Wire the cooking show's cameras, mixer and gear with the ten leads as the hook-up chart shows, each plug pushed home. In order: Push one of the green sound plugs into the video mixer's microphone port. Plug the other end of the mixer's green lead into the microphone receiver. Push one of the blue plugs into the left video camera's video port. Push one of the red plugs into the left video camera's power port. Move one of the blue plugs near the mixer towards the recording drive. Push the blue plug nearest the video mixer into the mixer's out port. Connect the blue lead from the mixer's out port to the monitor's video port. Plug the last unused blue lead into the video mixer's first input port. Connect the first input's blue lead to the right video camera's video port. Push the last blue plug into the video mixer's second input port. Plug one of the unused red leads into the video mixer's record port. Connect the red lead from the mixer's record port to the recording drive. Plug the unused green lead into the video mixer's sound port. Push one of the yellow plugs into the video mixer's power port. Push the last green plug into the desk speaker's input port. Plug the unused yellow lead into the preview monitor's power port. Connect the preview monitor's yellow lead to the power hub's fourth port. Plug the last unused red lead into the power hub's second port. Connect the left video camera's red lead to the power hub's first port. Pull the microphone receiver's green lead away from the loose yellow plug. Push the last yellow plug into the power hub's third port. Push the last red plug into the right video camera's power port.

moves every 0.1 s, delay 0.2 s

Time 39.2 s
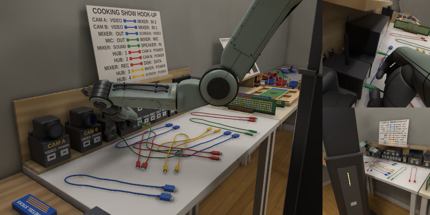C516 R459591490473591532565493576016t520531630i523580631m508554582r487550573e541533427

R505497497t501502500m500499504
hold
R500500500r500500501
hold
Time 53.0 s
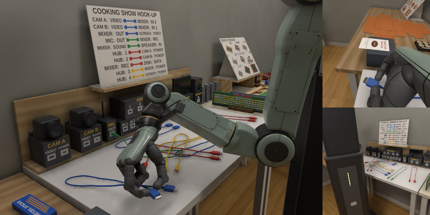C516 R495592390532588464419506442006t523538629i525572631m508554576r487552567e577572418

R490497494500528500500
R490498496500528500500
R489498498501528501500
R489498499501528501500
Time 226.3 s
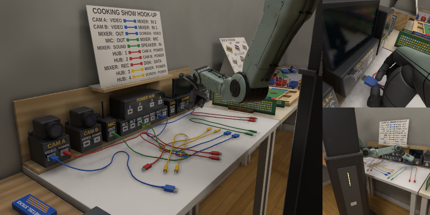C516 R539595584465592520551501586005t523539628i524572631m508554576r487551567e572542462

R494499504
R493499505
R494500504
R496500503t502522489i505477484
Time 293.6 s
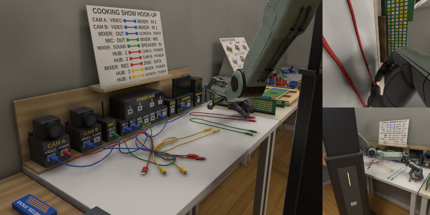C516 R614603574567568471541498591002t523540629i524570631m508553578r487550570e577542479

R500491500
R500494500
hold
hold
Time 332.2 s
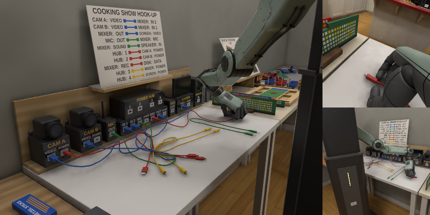C516 R596606575520594527582499443010t522536629i523577631m508552589r486548579e571527494

hold
R500499499
hold
hold
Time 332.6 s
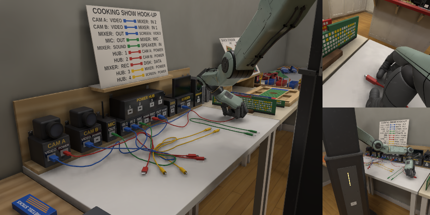C516 R596604575520594527582499443015t522533628i523580631m508552589r486548579e571527493

R504499501501500500500
R509499502
R512499502502500500500
R513498501502499500500
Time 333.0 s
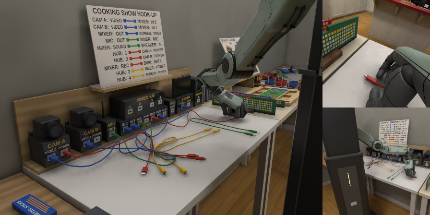C516 R596604575520594528582499443015t522533628i523580631m508552589r486548579e572528492

R511499498
R507499495
R504499495
R501499496
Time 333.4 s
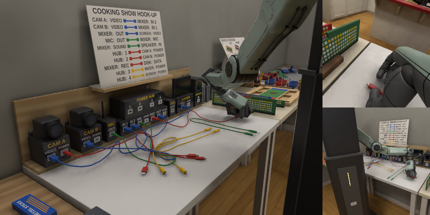C516 R601604576520593530583500444015t522533628i523580631m508552589r486548579e574531490

R497497498
R495497499
hold
R499499499
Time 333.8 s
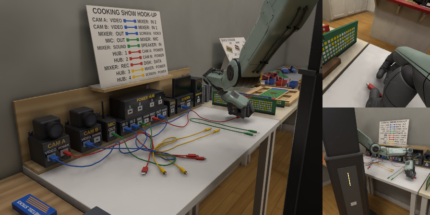C516 R602603574520593530583500444015t522533628i523580631m508552589r486548579e575534487

hold
hold
R499501502500501500500t500501500i501498499
R499502504t500502500
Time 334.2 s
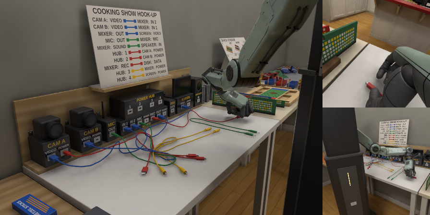C516 R601602574520593530583500444015t522533628i523580631m508552589r486548579e574534487

R499504505500501500500t500508498i501492497m500500498r500500498
R499506504t500502500i500498500m500500501r500500501
R499505502t500504499i500496499m500500499r500500499
R499504501t500497501i500502502m500500501r500500501
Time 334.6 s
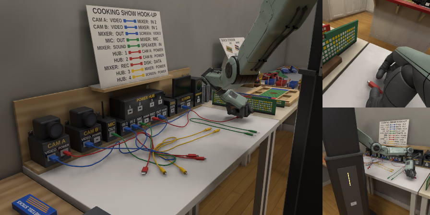C516 R601603575521593529582500443011t522535628i524577630m508552589r486548579e574531490

Rt500498501
Rt500498501
Rr500500501
hold
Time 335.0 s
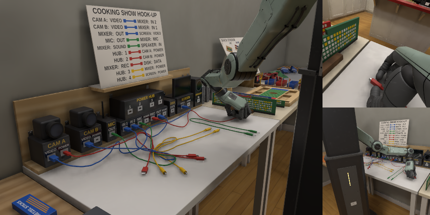C516 R600605576521593529582500442009t522536628i524576630m508552589r486548579e574529492

Rt500502500i500498500
Rt500505500i500495500
Ri500495500
Ri501495500
Ri501495500
Rt500501500i501495500
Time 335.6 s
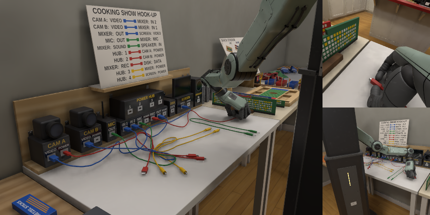C516 R600605576521593529582500442004t522540629i524573631m508552589r486548580e574529492

Rt500503500i500495500
Rt500499500i500499500
Rt501508496i501492495m500500498r500500498
Rt502517490i503484489m500500496r500500496
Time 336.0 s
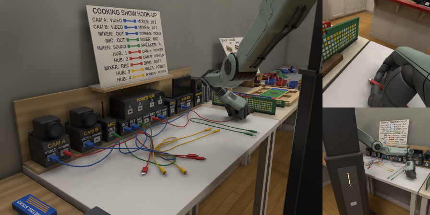C516 R600605576521593529582500442000t522541629i525567631m508552589r486548580e574529492

Rt503523486i505479485
Ri504480486m500500496r500500496
R500499499t504523487i504478485m500500496r500500497
R501498498500501500500m500500496r500500497
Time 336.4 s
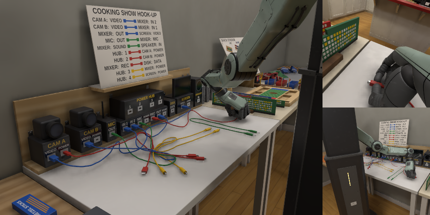C516 R600605576521593529582500442000t522543627i526566630m508552586r486548577e574529492

R504496495500502500500m500500496r500501497
R509496488501505500500m500500496r500501497
R515498481501509501500
R519500479500511501500m500500497r500501497
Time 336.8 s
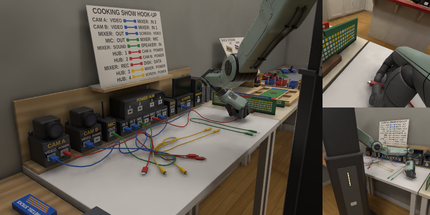C516 R601604575521593529581500441000t521543628i525566631m508553581r486549573e574531491

R521500481500512500500
R523501485500514500500m500501498r500501498
R523501489500515500500r500501498
R520501492500512500500
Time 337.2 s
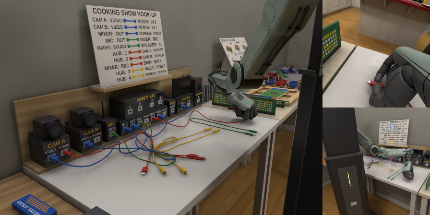C516 R609604566525593526571501429000t521543628i525566631m508553577r486550569e578536486

R514500495500508500500
R507500497500505500500
hold
hold
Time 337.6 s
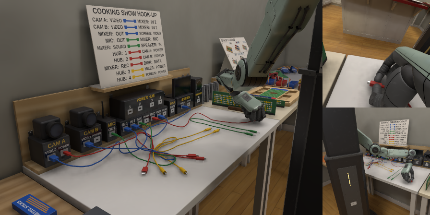C516 R618605562529593522557502418000t521543628i525566631m508554576r486551567e583534489

hold
hold
hold
hold
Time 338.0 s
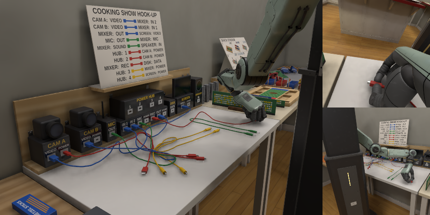C516 R618605562529593521555502417000t521543628i525566631m508554576r486551567e583533489

hold
R500500500497500498500t504516492i503485490
R500500500493500496500t501504498i501496498
R500499500494500496500t500499500i500501500
hold
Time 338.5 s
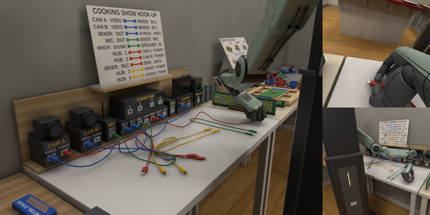C516 R618605561531593518555498417000t521543628i525566631m508554576r486551567e583532491

Rt500499500
Rt500499500i500501500
R500500500t500496500i499504500
Rt501492500i499510499m500499505r500498505
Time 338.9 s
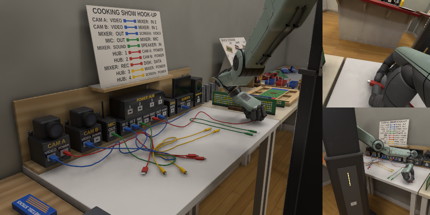C516 R618604561534593515555493417000t521541628i525567631m508554576r486551567e582526495

Rt501489501i498512499m500498508r500497507
Rt501493501m500498509r500498509
Rt500498500i499504500m500500507r500499507
Rt500501500m500501505r500500505
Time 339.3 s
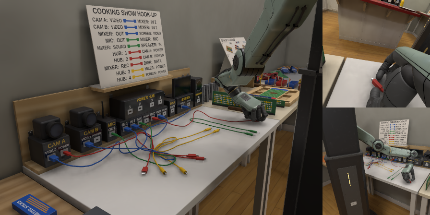C516 R618605561534593515555493417014t522532629i523578630m508552582r486548573e582526496

Rm500501504
hold
R498499500r500500501
R495498500503500502500
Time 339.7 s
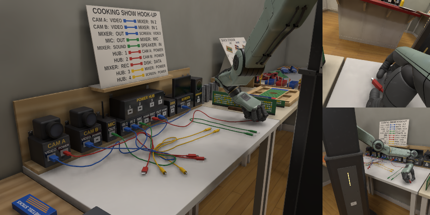C516 R618604561533593515555493417015t522532629i523580631m508552589r486548579e582526496

R492498502504500503500
R492499503504499503500
R494498506504499502500
R497500507502500501500
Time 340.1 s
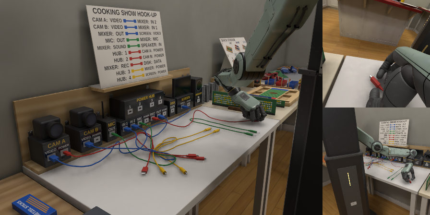C516 R616604562531593519555498417015t522532629i523580631m508552590r486548580e582529493

R499498507
R500497501
R500497498
hold
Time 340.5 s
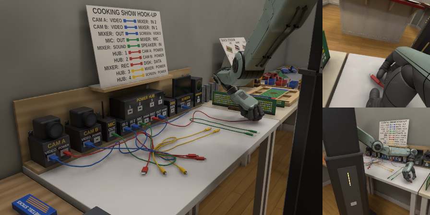C516 R614603565529593521556501417015t522532629i523580631m508552590r486548580e581528494

hold
hold
hold
hold
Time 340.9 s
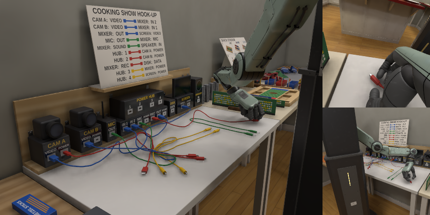C516 R614602565529593521556501417015t522532629i523580631m508552590r486548580e581529493

R499501498500497501500
R499503497500495501500
R499503499500496500500
R499502504
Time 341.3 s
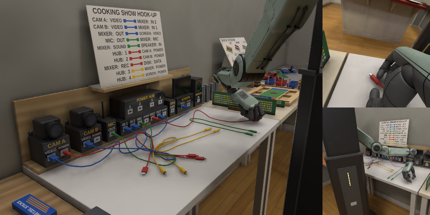C516 R614603564528594522558502419015t522532629i523580630m508552590r486548580e581531491

R499502507
R499501509
R499499508
R499499506
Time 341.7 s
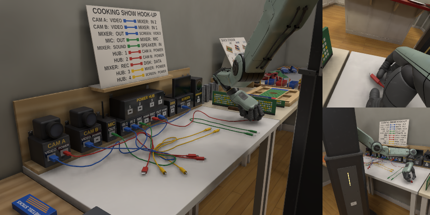C516 R614604566528593522560501420015t522532629i523580631m508552590r486548580e581530492

R499500504
hold
R500500500
hold
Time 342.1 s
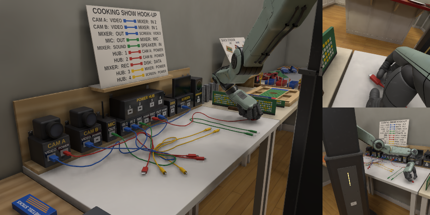C516 R613604569528593523560502420015t522532629i523580630m508552590r486548580e580525496

hold
hold
hold
R500497500t500502500i500498500
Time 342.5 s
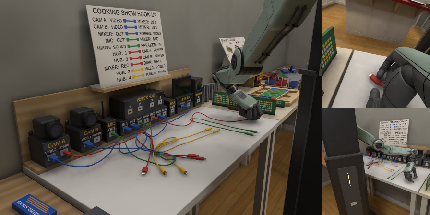C516 R613604568528593523560502420015t522532629i523580630m508552590r486548580e581525496

R500493499500498500500t500502499
R500491498500494500500t501508497i501492497m500500498r500500498
R499491495500491500500t502515494i503486494m500499496r500500496
R499492494500489499500t500500501i500500501m500500501r500500501
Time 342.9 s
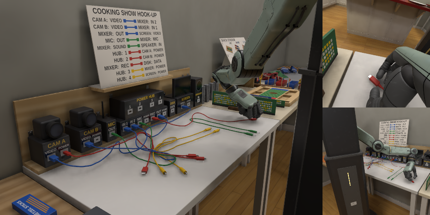C516 R613602568527594523562502422012t522534628i523578630m508552590r486548580e581527494

R499493494500487499500t500499501i500500501m500500501r500500501
R499493494499483500500t499492504i498508504m500501502r500500503
R499492493498479500500
R499492493496476501500
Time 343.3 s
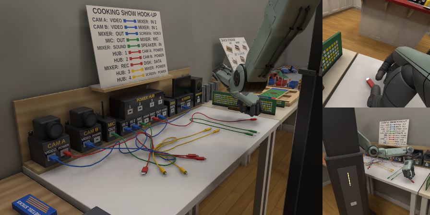C516 R613598566522594527576501435005t523539627i524573629m508552589r486548579e580538484

R499494495494473502500t500499500i500501500
R498496497492470503500
R498496498491469502500
R498496499490470501500
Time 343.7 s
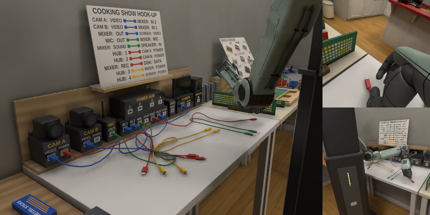C516 R611595563508596526595500468010t522536629i523577631m508553589r486548580e582548470

R499497499488471499500
R500498500485472497500
R501498501483474495500
R502499502482476493500
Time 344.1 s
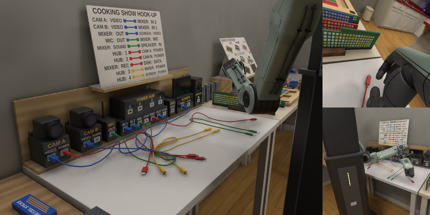C516 R610594562499600509599499514010t522536629i523577631m508553589r486548580e584552464

R502499502482476491500
R502499501483476489500
R502499501485476488500
R501501501487476487500
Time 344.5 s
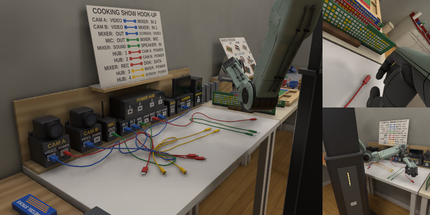C516 R612593562513598483586498551010t522536629i523577631m508553589r486548580e584550467

R502503501489474486500
R504504501492473486500
R504505501495473486500
R504506500497472486500
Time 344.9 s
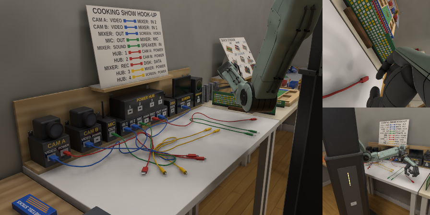C516 R614593562541588475559496581010t522536629i523577631m508553589r486548580e582551466

R504506500499472486500
R504506500501474487500
R504505500501480490500
R503504500501486493500
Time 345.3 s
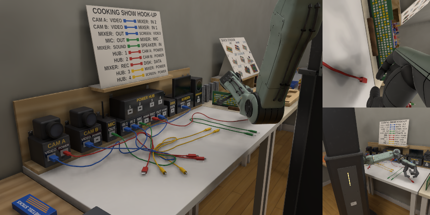C516 R617595564566575494519492598010t522536629i523577631m508553589r486548580e583557453

hold
hold
R500500500501500500500
hold
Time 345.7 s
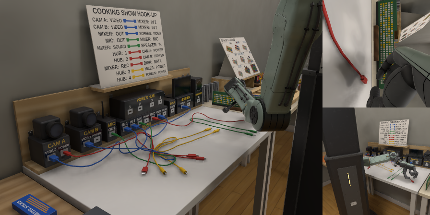C516 R618596564572569506501490599010t522536629i523577631m508553589r486548580e584560444

hold
R499498499500506503500
R498497499499512507500t500504499i500497499r500500499
R497495500499519511500t500501500i500499500
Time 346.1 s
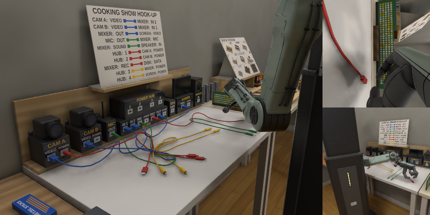C516 R618596564572569506502489599010t522536629i523577631m508553589r486548580e584560444

R496494500500525513500t500503499i500497499
R495493500502528514500t500507497i501493497m500500496r500500497
R495493499503528515500t501511495i502490495r500500496
R496494499505528515500t500497501i500501501m500500501r500500501
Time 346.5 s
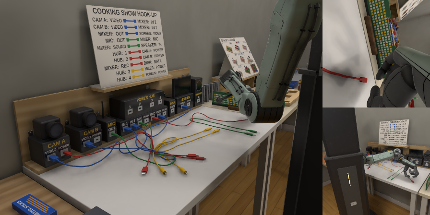C516 R616595563557581486535492593007t522538628i524575630m508553589r486548579e583557454

R497495499507527514500t500494503i499506503
R497496498510526514500
R498498498512525514500
R499499499515524513500
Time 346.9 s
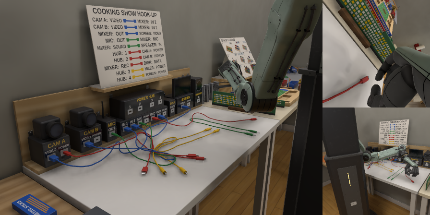C516 R613593562529593476571496570005t523539628i524574630m508553589r486548579e582551466

R498499499517524511500
R498500498517524509500
R498500498518524508500
R499500498517526505500
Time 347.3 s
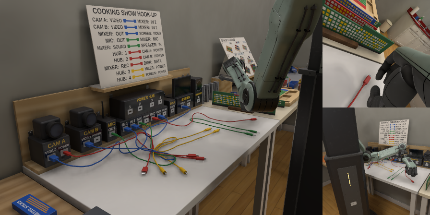C516 R611593562505600494593498538007t523538629i524575630m508553589r486548580e584551466

R499500499515527503500
R500501501513529501500
R502502502510530500500
R503501503509531499500
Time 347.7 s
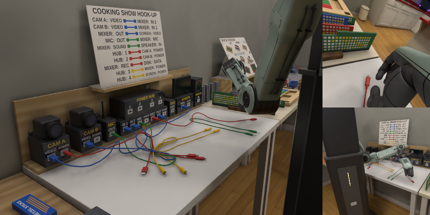C516 R610593563500598519600500497007t523538629i524575630m508553589r486548580e584552463

R502501502509531497500
R502501502507531497500
R502501503504531498500
R502501504502528500500
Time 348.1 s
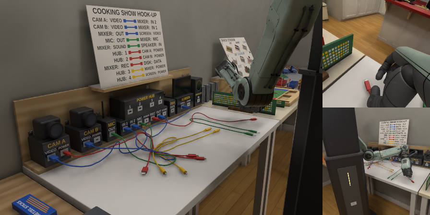C516 R612594564515594530587501451007t523538629i524575630m508553589r486548580e581548471

R502501503501525501500
R501501503500523501500
R501501502500520501500
R501500501500515501500
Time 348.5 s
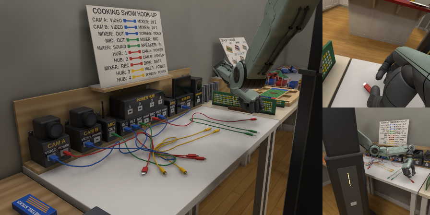C516 R613594565528593524559503420007t523538629i524575630m508553589r486548580e581536486

R501500500500508501500
hold
hold
R500499500500500500500
